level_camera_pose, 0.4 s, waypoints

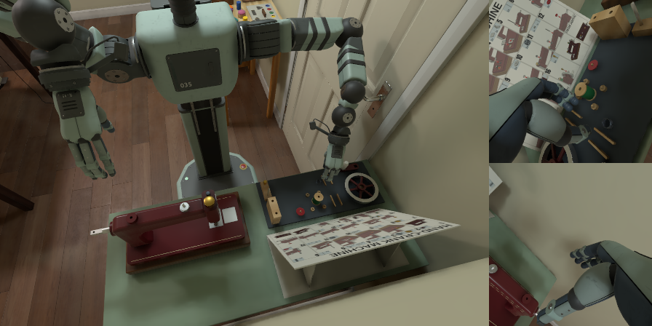R -246 370 262, 0 100 0, 24 0 -97, 81, tips 13 -10 103, 18 89 104, 3 90 105, -11 90 102. L 281 751 437, 1 100 -1, 14 1 99, 32, tips 13 -17 104, 20 -62 105, 5 -62 105, -8 -34 56. Base. Camera 849, 0 85 53, 100 0 0
R438593316500600500524500403081t500500500i500500500m500500500r500500500 L570688359501600499514501599032t500500500i500500500m500500500r500500500 B500500500

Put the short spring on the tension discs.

L569707359501600500513500599033i500501500
